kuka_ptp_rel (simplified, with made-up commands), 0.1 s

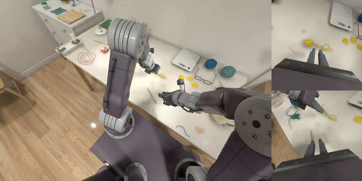R joints -34 18 137 120 21 40, 353 102 831, 29 56 -78, 86 -51 -5, 18. L joints 13 24 124 89 10 83, 498 244 813, 53 -5 -85, 2 -100 8, 15. Torso joints 520. Camera -4 41 1417, 42 31 -86, 59 -81 0

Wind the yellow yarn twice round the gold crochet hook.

R: PTP_REL {A1 -1.03, A2 -0.46, A3 1.48, A4 3.02, A5 -0.07, A6 -2.83}
L: PTP_REL {A1 0.96, A2 1.32, A3 -2.08, A4 -3.19, A5 3.17, A6 -2.42}
